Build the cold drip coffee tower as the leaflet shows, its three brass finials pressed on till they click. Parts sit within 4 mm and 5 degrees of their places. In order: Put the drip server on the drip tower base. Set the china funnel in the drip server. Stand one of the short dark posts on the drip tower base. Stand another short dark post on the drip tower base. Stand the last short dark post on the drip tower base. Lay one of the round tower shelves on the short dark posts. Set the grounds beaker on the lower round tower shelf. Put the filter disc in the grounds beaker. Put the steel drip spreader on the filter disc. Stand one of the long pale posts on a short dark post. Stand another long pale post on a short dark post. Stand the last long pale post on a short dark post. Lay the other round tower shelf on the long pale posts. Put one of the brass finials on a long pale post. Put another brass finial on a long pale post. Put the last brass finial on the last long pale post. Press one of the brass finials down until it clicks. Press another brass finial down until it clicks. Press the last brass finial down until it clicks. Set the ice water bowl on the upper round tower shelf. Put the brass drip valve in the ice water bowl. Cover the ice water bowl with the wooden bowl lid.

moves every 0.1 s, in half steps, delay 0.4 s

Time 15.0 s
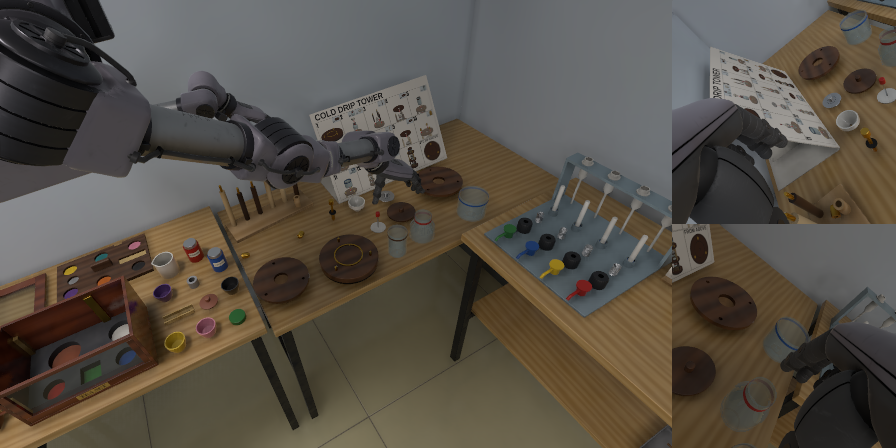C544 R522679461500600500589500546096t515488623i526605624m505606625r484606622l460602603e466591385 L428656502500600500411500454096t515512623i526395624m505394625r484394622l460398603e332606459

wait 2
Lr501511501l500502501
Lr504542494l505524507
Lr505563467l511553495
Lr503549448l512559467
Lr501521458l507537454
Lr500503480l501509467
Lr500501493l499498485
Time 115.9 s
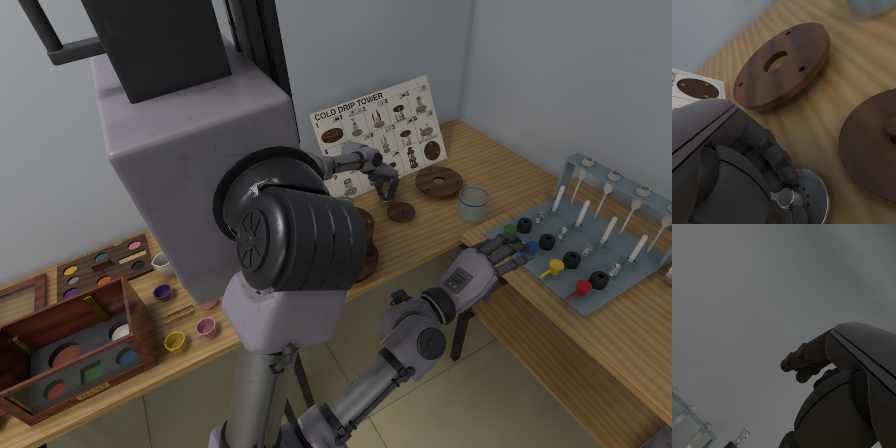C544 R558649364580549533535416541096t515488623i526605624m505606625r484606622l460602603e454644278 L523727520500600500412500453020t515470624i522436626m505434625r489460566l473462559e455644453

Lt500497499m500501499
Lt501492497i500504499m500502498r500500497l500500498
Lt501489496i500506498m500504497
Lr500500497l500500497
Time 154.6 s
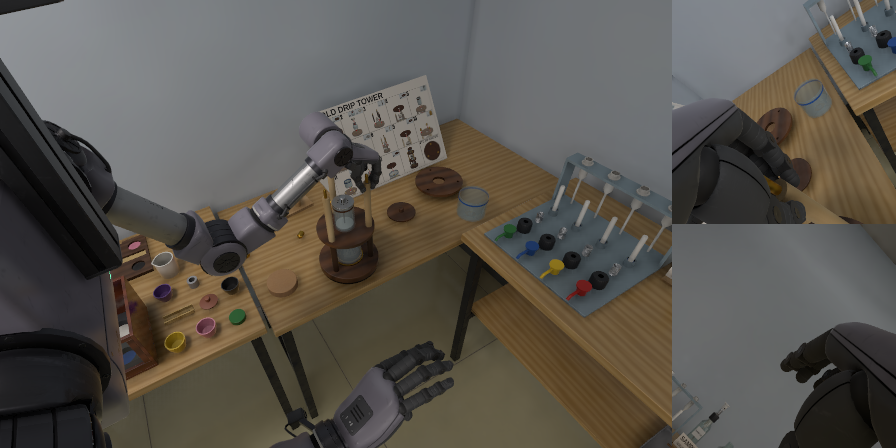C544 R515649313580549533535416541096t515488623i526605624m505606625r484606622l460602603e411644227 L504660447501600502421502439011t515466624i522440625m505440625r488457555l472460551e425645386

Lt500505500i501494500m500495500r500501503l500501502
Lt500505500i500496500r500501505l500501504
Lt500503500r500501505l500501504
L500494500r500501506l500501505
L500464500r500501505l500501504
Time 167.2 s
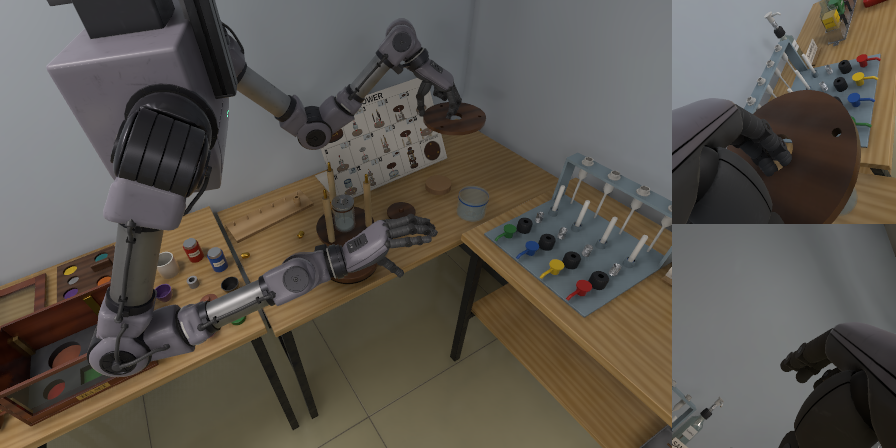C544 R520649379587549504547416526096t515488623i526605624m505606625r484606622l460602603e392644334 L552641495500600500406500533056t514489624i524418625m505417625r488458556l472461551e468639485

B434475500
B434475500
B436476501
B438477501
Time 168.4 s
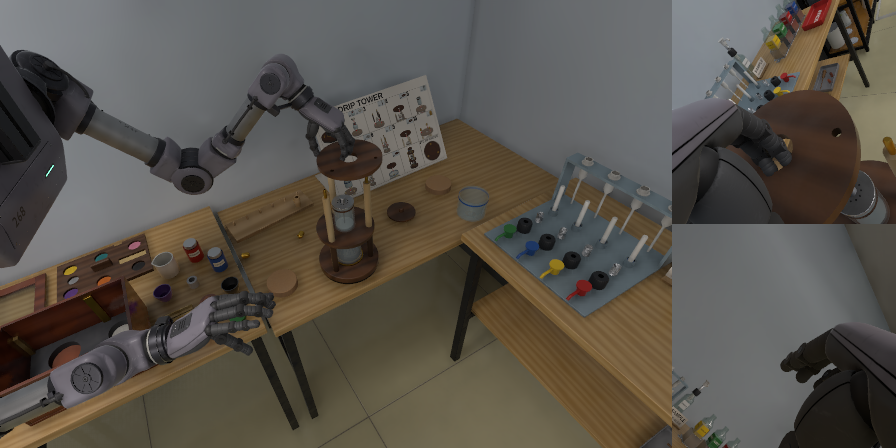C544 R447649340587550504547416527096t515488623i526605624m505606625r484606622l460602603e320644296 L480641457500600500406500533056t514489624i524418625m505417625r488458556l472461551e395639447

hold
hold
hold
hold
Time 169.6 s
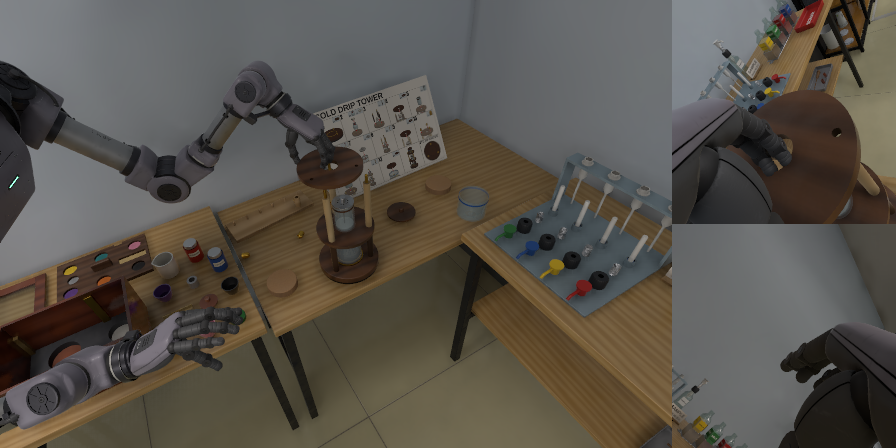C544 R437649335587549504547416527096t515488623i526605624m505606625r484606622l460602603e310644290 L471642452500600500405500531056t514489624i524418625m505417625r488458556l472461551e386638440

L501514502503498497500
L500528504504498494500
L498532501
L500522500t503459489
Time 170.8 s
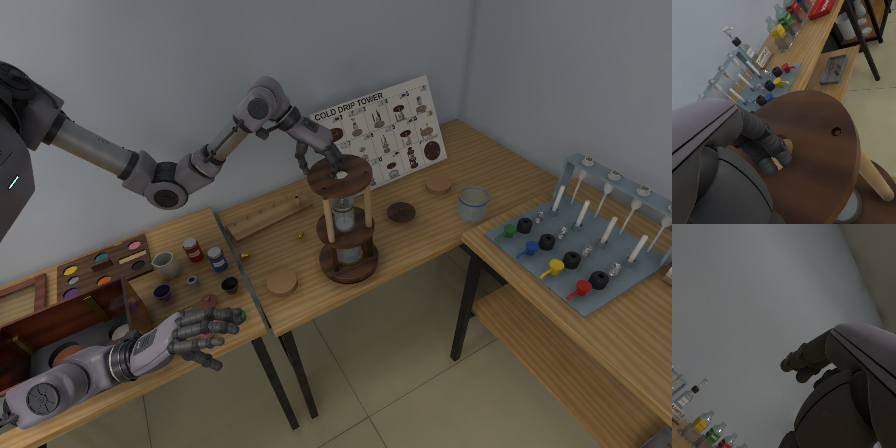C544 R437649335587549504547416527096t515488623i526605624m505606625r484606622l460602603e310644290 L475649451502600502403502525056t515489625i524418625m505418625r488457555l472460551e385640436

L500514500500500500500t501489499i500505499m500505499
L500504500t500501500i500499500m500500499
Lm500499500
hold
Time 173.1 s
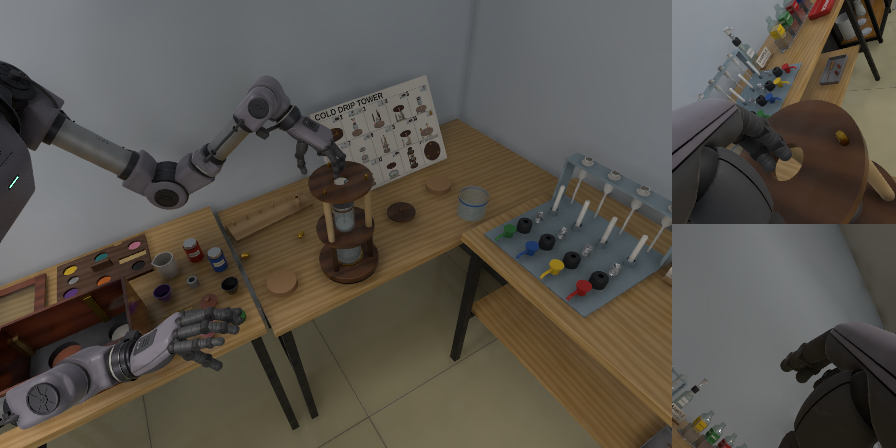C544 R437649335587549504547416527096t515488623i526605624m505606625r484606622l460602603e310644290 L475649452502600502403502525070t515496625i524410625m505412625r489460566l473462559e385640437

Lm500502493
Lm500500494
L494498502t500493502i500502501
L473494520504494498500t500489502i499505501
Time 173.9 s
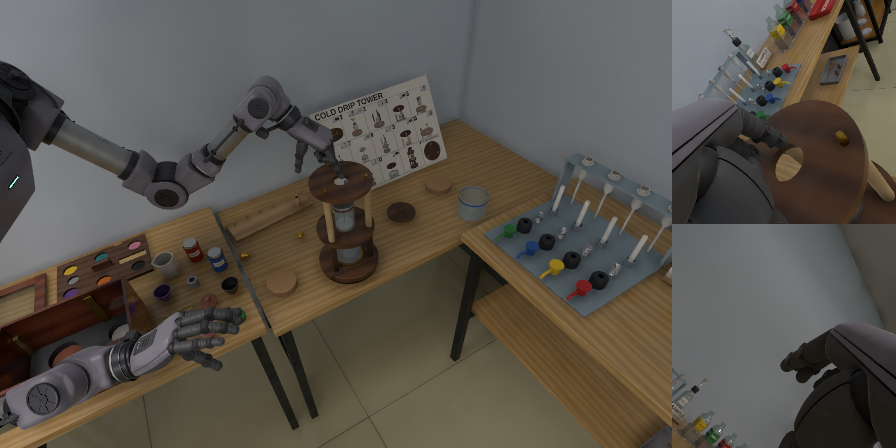C544 R437649335587549504547416527096t515488623i526605624m505606625r484606622l460602603e310644290 L475648452502600502403502525070t515511623i526396625m505456575r489460566l473462559e385640437

L429528553514484497500t500490500i499510500
L445546540514488497500t500489500i499511500
L465556525512492497500t500490500i499511500
L477572518510496498500t500492500i499510500
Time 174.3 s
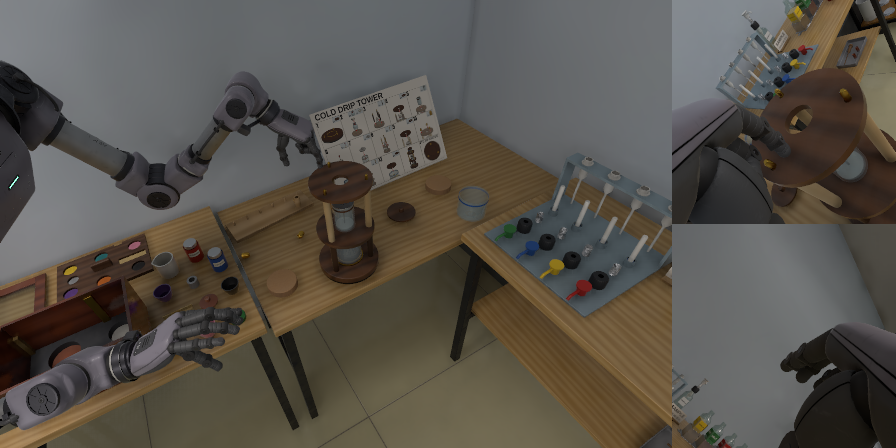C544 R437649335587549504547416527096t515488623i526605624m505606625r484606622l460602603e310644290 L462646462504600509401503515049t515496625i525407626m505456574r489460566l473462559e373645445

L481588512510500498500t500503500i500502500
L487600510509502496500t500493498i499511498m500500499r500500499l500500499
L492602506507502497500t500501500i500503500m500500501r500500501l500500501
L495606504507504497500t500497500i500503500m500500501l500500501
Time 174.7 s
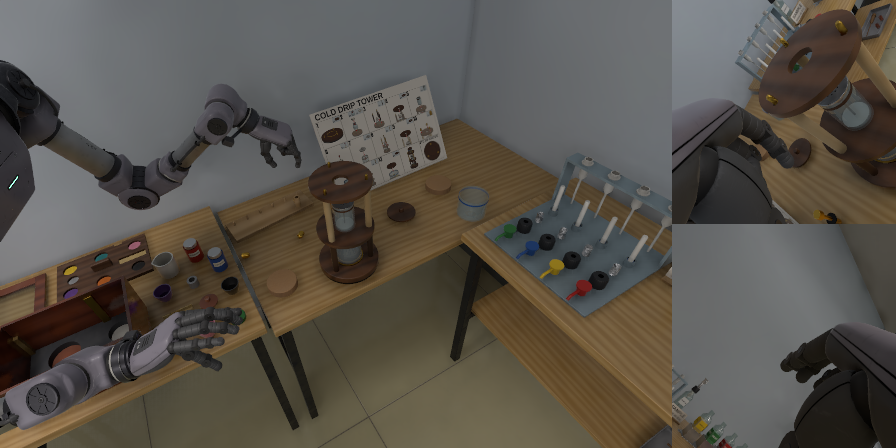C544 R437649335587550504547416527096t515488623i526605624m505606625r484606622l460602603e310644290 L450655471506598519400505505030t515483625i523421626m505456574r489460566l473462559e356650450

L497604503507506497500t500494499i499506499m500501500r500500499l500499500
L497602503506506498500t501479495i498520494m500500497r500500497l500500497
L498602501506506498500t500499500i500499500m500500499r500501500l500501500
L500602500505508496500m500500501r500500501l500501501
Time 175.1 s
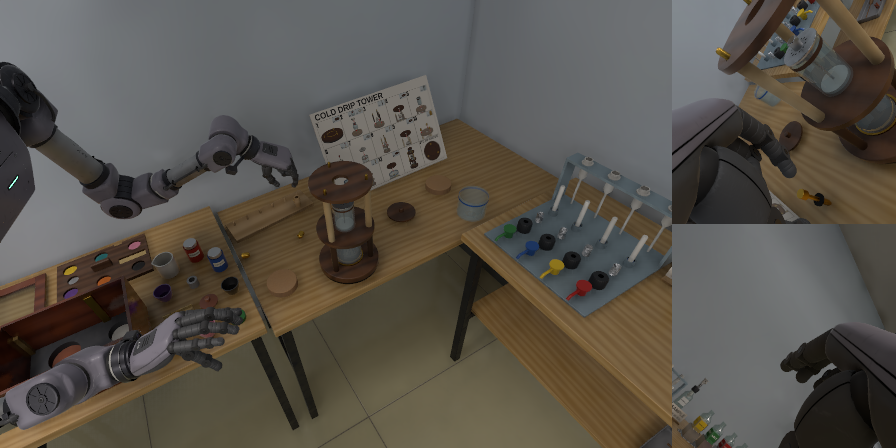C544 R437649335587549504547416527096t515488623i526605624m505606625r484606622l460602603e310644290 L447675474507597525400506506020t515479624i522431625m505456574r489460566l473462559e345654446

L500598500505508496500
L499582503506506498500
L501558502
L500530500t500501500
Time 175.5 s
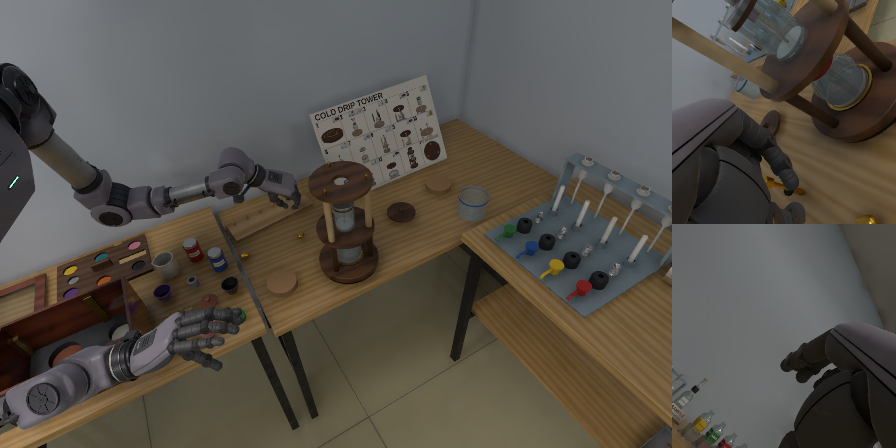C544 R437649335587549504547416527096t515488623i526605624m505606625r484606622l460602603e310644290 L446698475510595529401507511003t515467622i522442623m505456573r489460564l473462558e341655441

L500508500
hold
hold
hold
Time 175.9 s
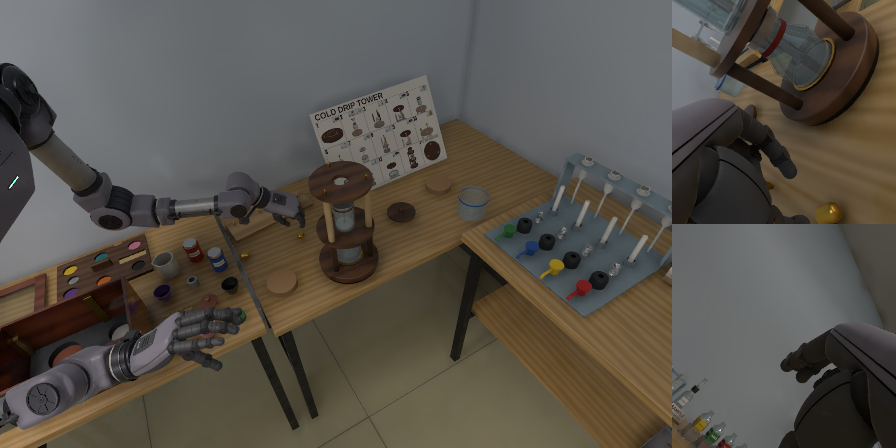C544 R437649335587549504547416527096t515488623i526605624m505606625r484606622l460602603e310644290 L446715475513594531402508516018t515477624i522431625m505457574r489460566l473463560e342656439

hold
hold
L503500501
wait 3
L498520505500514500500
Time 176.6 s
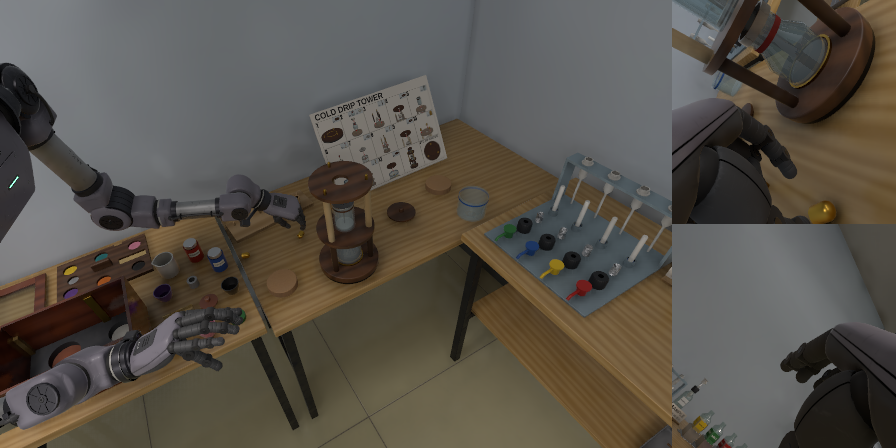C544 R437649335587549504547416527096t515488623i526605624m505606625r484606622l460602603e310644290 L446716475513594531402508516018t515477624i522431625m505457574r489460566l473463560e342656439

L501540513502524499500
L503548518502520499500
L506546515500510500500
L506538510
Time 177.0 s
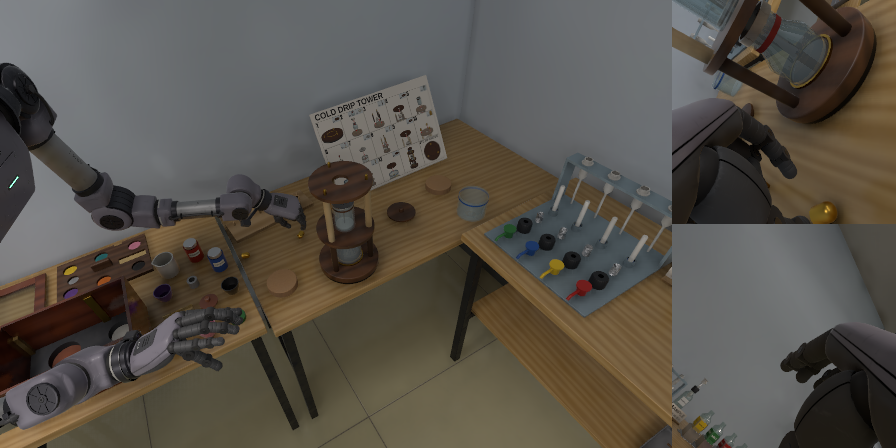C544 R437649335587549504547416527096t515488623i526605624m505606625r484606622l460602603e310644290 L447717475513594531402508517018t515477624i522431625m505457574r489460566l473463560e343656439

L504526509
L500514506
hold
hold
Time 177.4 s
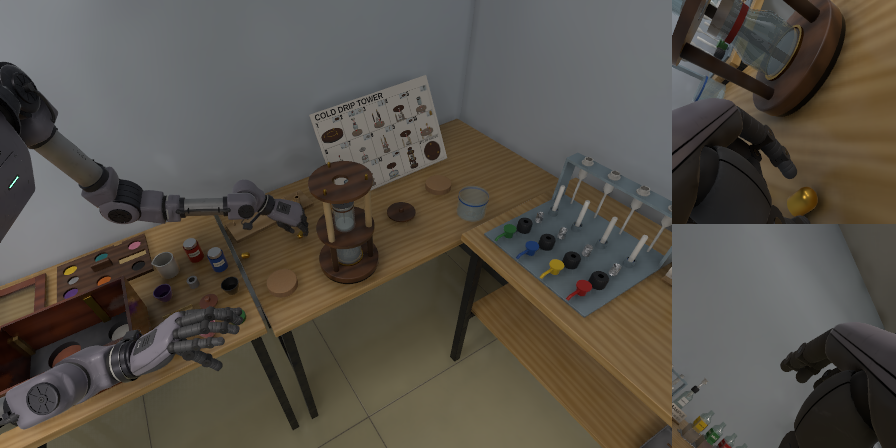C544 R437649335587549504547416527096t515488623i526605624m505606625r484606622l460602603e310644290 L447727478517594530405508529018t515477624i522430625m505457574r489460566l473463560e347654443

Lt500497500i500502500
Lt500496500i500504500
hold
Lt501496500i500504500
Lt501496500i500504500
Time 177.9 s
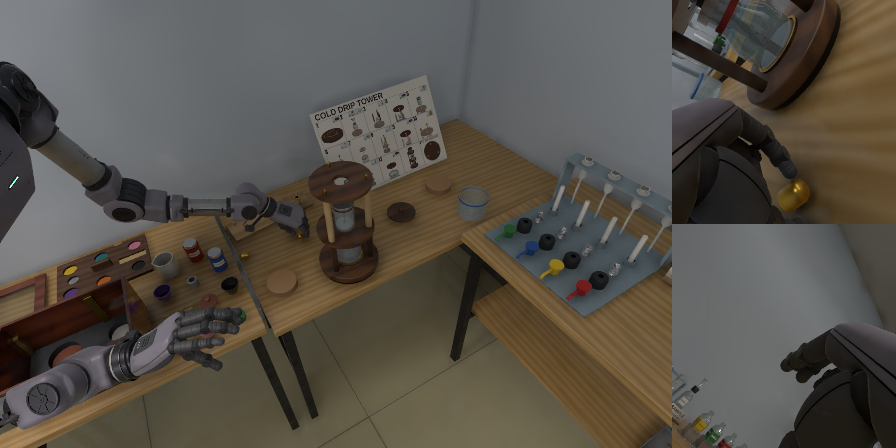C544 R437649335587549504547416527096t515488623i526605624m505606625r484606622l460602603e310644290 L448729479517594530405508529018t515477624i522431625m505457574r489460566l473463560e349654444

Li500504500
Lt500496500i500504500
Lt500496500i500504500
Lt500496500i500504500
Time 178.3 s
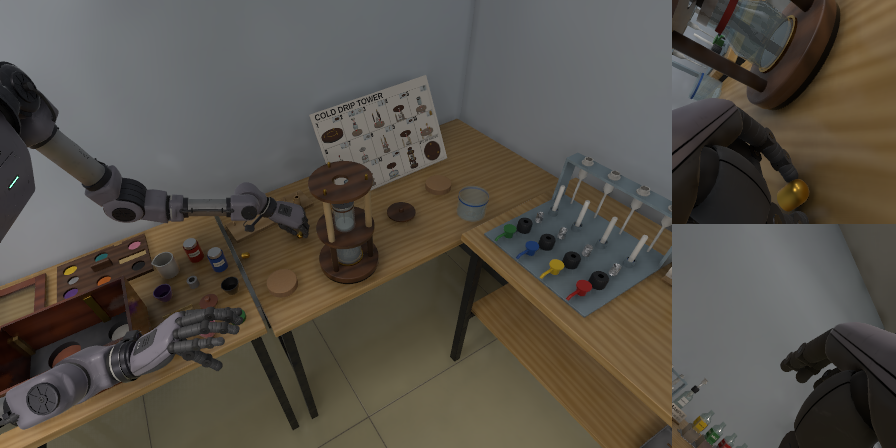C544 R437649335587549504547416527096t515488623i526605624m505606625r484606622l460602603e310644290 L448729479517594530405508529012t515473624i522435625m505457574r489460566l473463560e349654444

Lt501500500i500501500
Lt501494498i499506498m500500499r500500499l500499499
Lt502487496i499512495m500500497r500500497l500500497
Lt502483495i499515494
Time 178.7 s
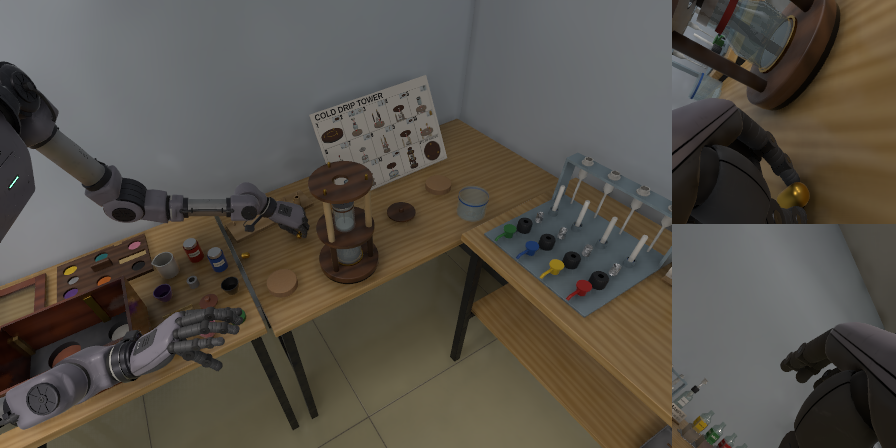C544 R437649335587549504547416527096t515488623i526605624m505606625r484606622l460602603e310644290 L448729479517594530405508529006t515469624i522439626m505457574r489460566l473463560e349654444

Lm500500497r500500497l500500497
Lt502487496i499513495m500500497r500500497
Lt502492498i499508497m500500497l500500498
Lt503494498i500506498m500500497r500500497l500500498
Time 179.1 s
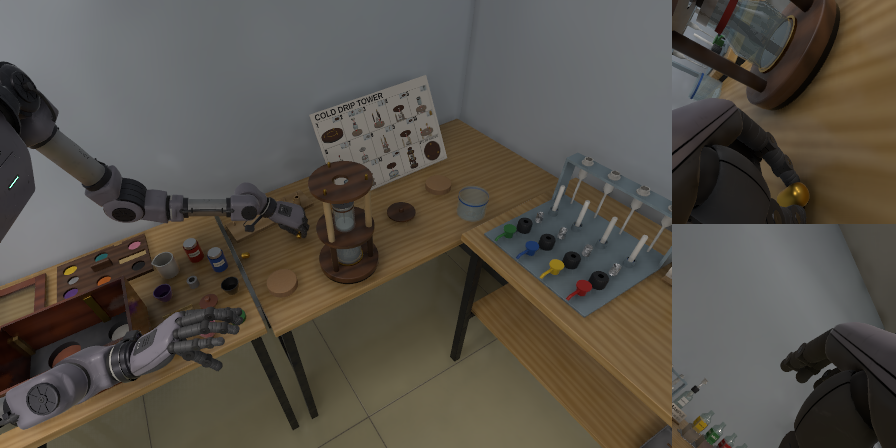C544 R437649335587549504547416527096t515488623i526605624m505606625r484606622l460602603e310644290 L448729479517594530405508529004t514468624i521441625m505457572r489460564l473463558e349654443

Lm500500497l500499498
Lm500500497r500499497l500499498
L502482499498500501500t502489497i499511496m500500497
L504450500494498500500t502484495i499515494m500499498r500499499l500499499
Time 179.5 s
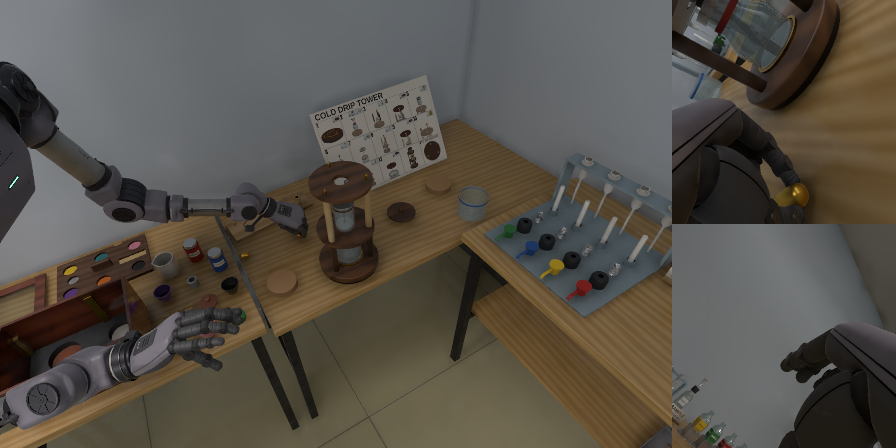C544 R437649335587549504547416527096t515488623i526605624m505606625r484606622l460602603e310644290 L448729479517594530405508529004t514468624i522441625m505457569r489460560l473463555e349654444

L509430501484496504500m500499498r500499499l500499499
L513428501474492506500l500499499
L520428501468490507500t504481494i498518493m500499499r500499499l500499499
L519436499464490508500t505478492i498521490r500499499
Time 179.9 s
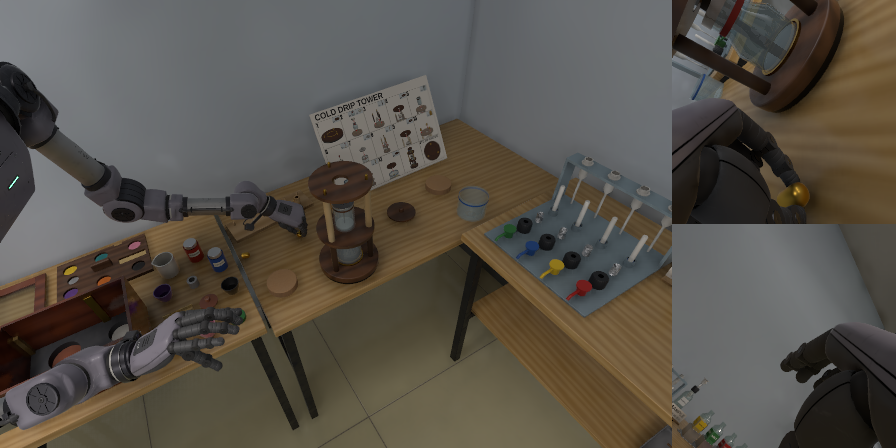C544 R437649335587549504547416527096t515488623i526605624m505606625r484606622l460602603e310644290 L448726479517594529404508528004t515468624i521441625m505456565r488459557l473462553e349654444

L519434499464490508500t505474490i498524488
L521430498464488506500t505482494i499518492m500500499r500499499l500499499
L523426497464488506500t505485495i499514494
L522420495464488508500t507483494i499516493
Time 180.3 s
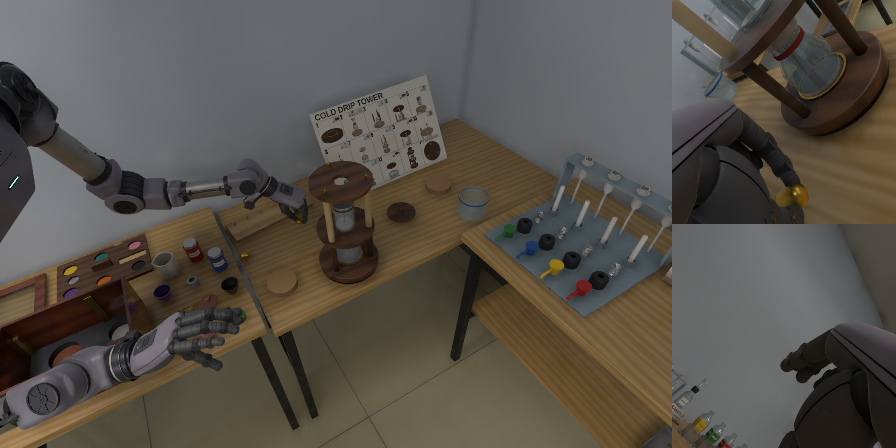C544 R437649335587549504547416527096t515488623i526605624m505606625r484606622l460602603e310644290 L451711478512599511403509521004t513467624i521442625m505455563r488458556l472460551e348652450

L522414495464490508500t506484495i499514494
L524412495466490507500t505483494i499516493
L526408494466488507500t504479492i498519491
L525402492466488507500
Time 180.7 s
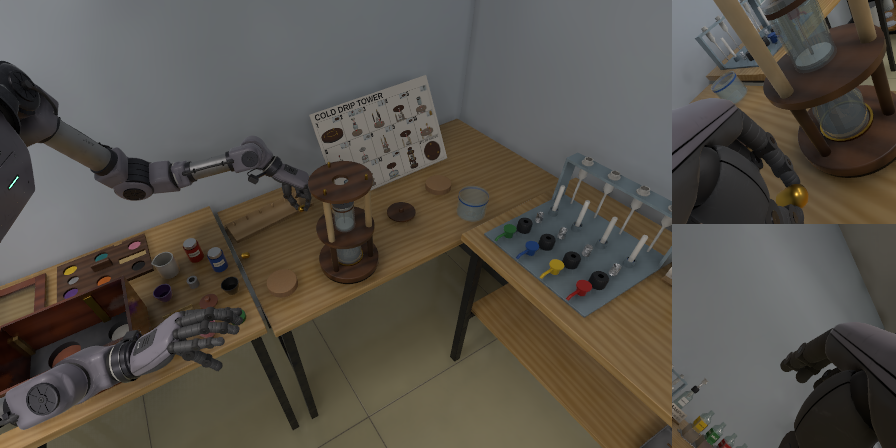C544 R437649335587549504547416527096t515488623i526605624m505606625r484606622l460602603e310644290 L455696477507599486401508510004t513467624i521442625m505455562r488457555l472459551e351648458

L525402492466488506500
L527408491466488506500t505483494i499516493
L528416489464488506500t505485495i499514494
L526428489464490508500
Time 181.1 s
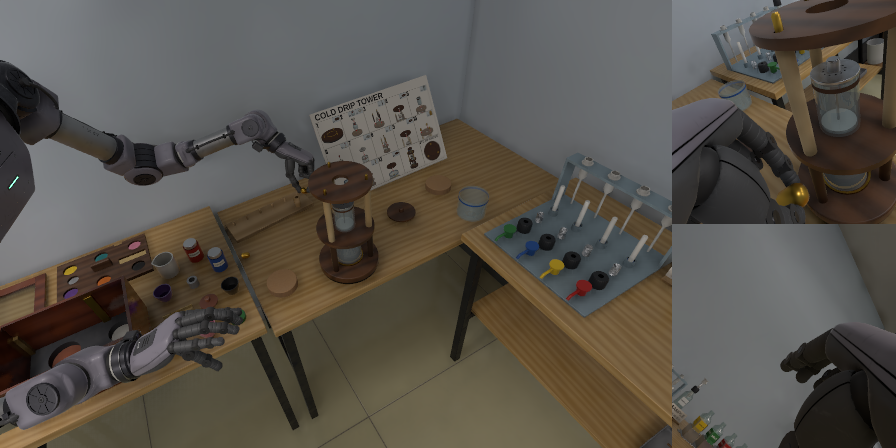C544 R437649335587549504547416527096t515488623i526605624m505606625r484606622l460602603e310644290 L460677474504592462400504500004t514467624i521442625m505455562r488457555l472459550e357643467

L526442489464490508500
L529454492466488507500
L529466490466488507500
L530478490466488506500
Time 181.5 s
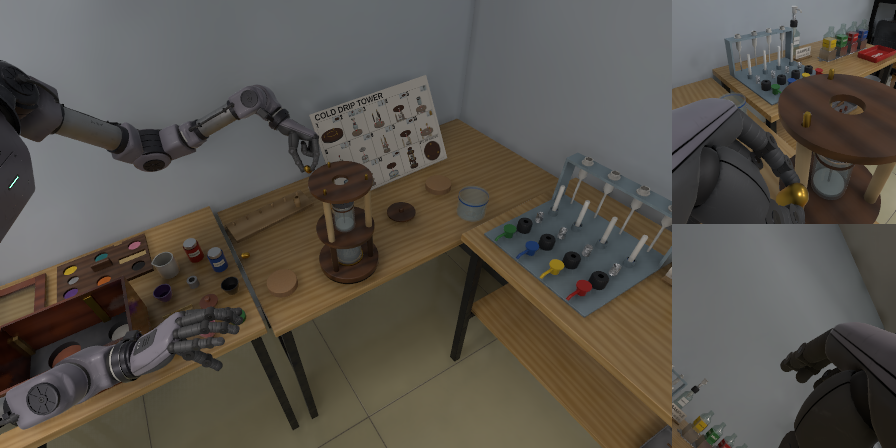C544 R437649335587549504547416527096t515488623i526605624m505606625r484606622l460602603e310644290 L466657471504580440400498491004t514467624i521441625m505455562r488457555l472459550e362637473

L530488490464488506500
L530494490466488506500
L528498489468490507500
L526498489470490506500
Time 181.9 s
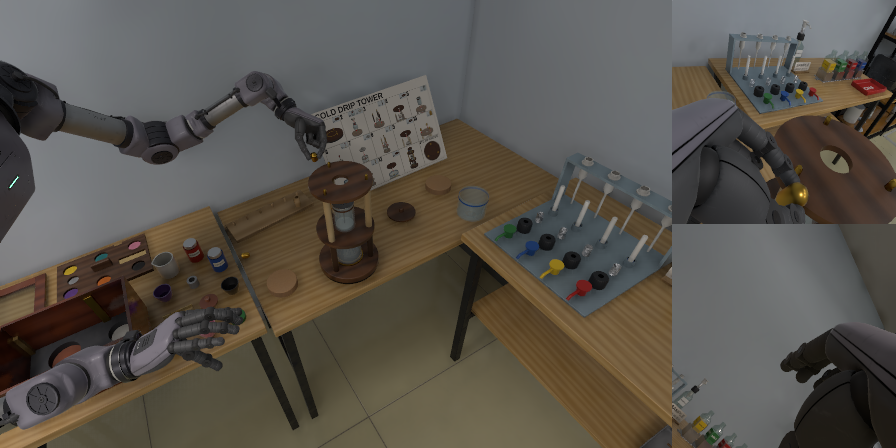C544 R437649335587549504547416527096t515488623i526605624m505606625r484606622l460602603e310644290 L472647468506562422402489484004t514467624i522441625m505455562r488457555l472459550e368632474

L521498493476492505500
hold
L502500499498498501500
hold
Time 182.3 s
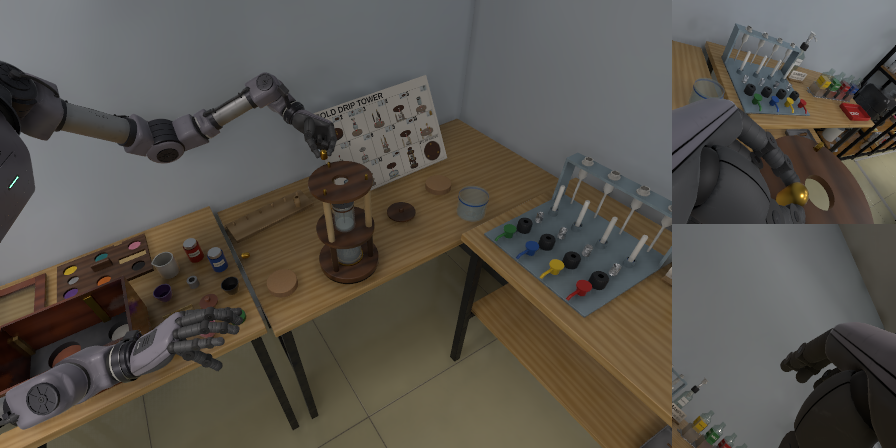C544 R437649335587549504547416527096t515488623i526605624m505606625r484606622l460602603e310644290 L478645466510541409404480480004t514467624i522441625m505455562r488457555l472459550e373630473

hold
L499514498501500497500
L499526498
L497528497499500498500
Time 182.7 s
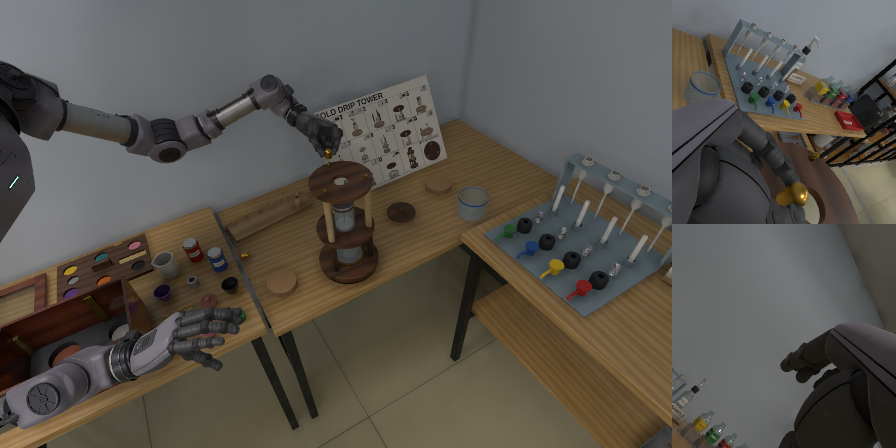C544 R437649335587549504547416527096t515488623i526605624m505606625r484606622l460602603e310644290 L480645465513534407405477479004t514467624i522441625m505455562r488457555l472459550e375630472

L499520498
L500510500
hold
hold
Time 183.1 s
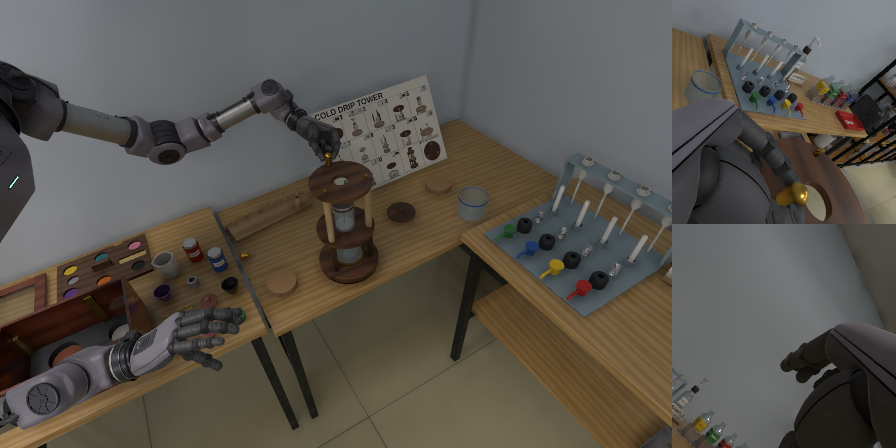C544 R437649335587549504547416527096t515488623i526605624m505606625r484606622l460602603e310644290 L480648465513534407405478479004t514467624i522441625m505455562r488457555l472459550e375631471

L501506502
L500512500t503489497i499512496
L500510500t501496499i500504499
Lt500501500i500499500
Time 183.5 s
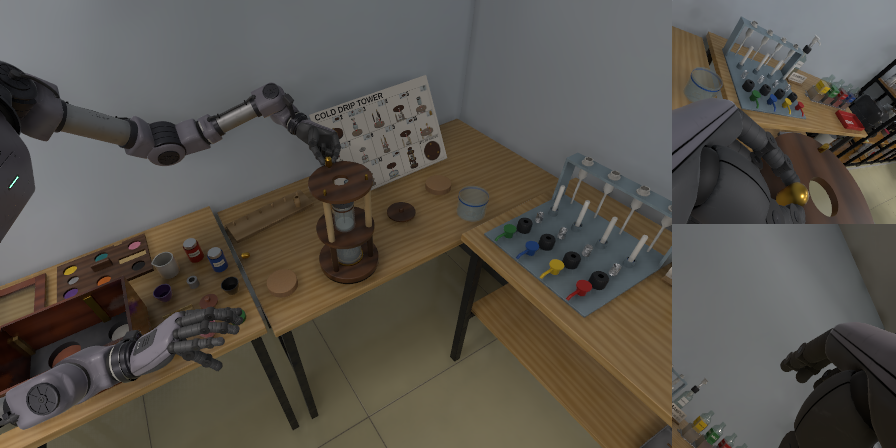C544 R437649335587549504547416527096t515488623i526605624m505606625r484606622l460602603e310644290 L480650464513534407405479479004t514467624i522441625m505455562r488457555l472459550e375631471

hold
Li500499500
Lt500501500
Lt500503500i500497500
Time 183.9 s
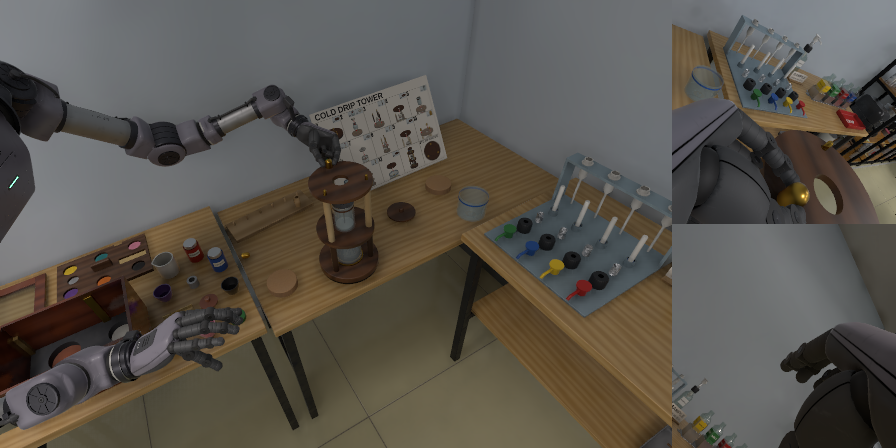C544 R437649335587549504547416527096t515488623i526605624m505606625r484606622l460602603e310644290 L480652465513534407405479479005t514468624i522440625m505455562r488457555l472459550e375631470

Lt500507500i500493500m500501503r500501503l500501502
Lm500502507r500501505l500501504
Lt501503500m500501508r500501505l500501504
L501496502502500499500t501501500m500501507r500501505l500501505
L499478509504500500500t500504500i500496500m500500505r500501505
L498464522512500502500i500496500r500501504l500501503
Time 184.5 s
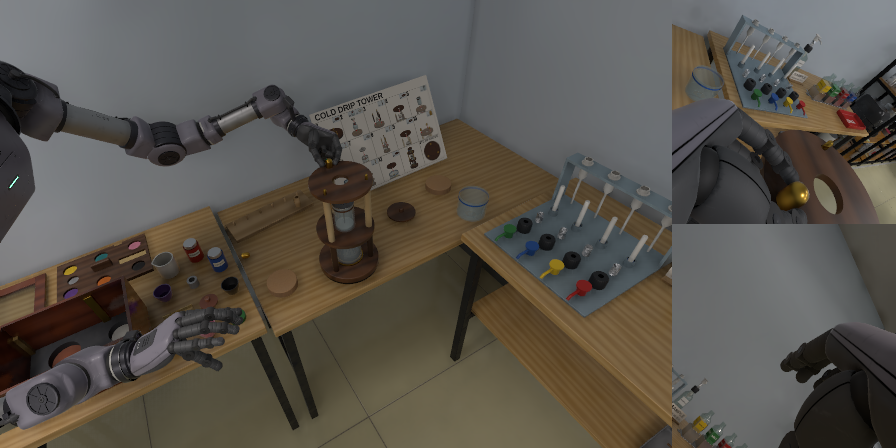C544 R437649335587549504547416527096t515488623i526605624m505606625r484606622l460602603e310644290 L480652465513534407405479479012t514472624i522436625m505455563r488457556l472459551e375631470

L496496547521500504500m500499502r500501503l500502503
L495540567532500504500i500498500r500501502
L492564575535500505500
L492566575536500504500
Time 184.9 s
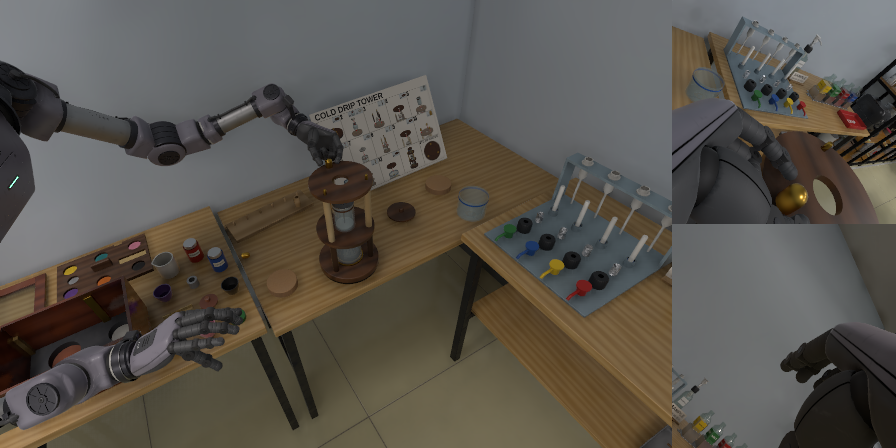C544 R437649335587549504547416527096t515488623i526605624m505606625r484606622l460602603e310644290 L480650465513536407405479478017t515476624i522431625m505457572r489459563l473461557e375631471

L489568574536500504500
L486570571539500506500
L481568564539500506500
L474570563539500506500
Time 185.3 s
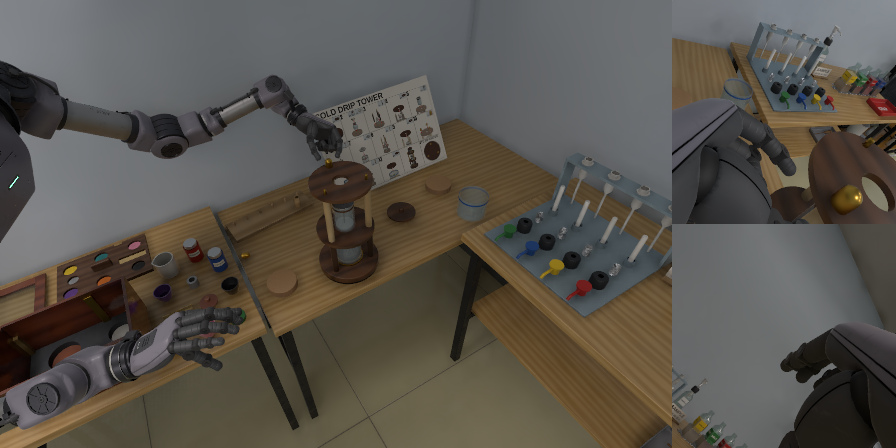C544 R437649335587549504547416527096t515488623i526605624m505606625r484606622l460602603e310644290 L479656478512554417405481474022t514479624i523427625m505456574r489460566l473463560e377627474

L463570558536498504500
L457570554536498504500
L450572547539500506500
L446572542539500506500
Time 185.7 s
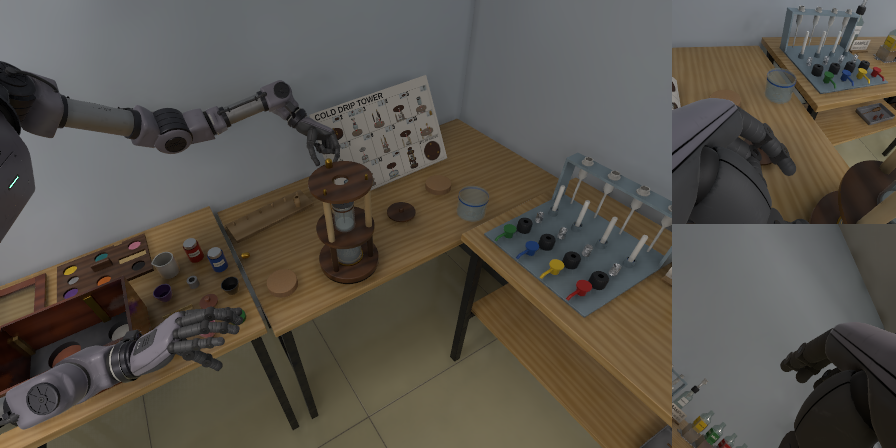C544 R437649335587549504547416527096t515488623i526605624m505606625r484606622l460602603e310644290 L475671494509575434406485470023t514479624i523427625m505456574r489460566l473463560e381624474

L438572539538500504500
L433572536536500504500
L430572535536498504500
L436568533535498505500
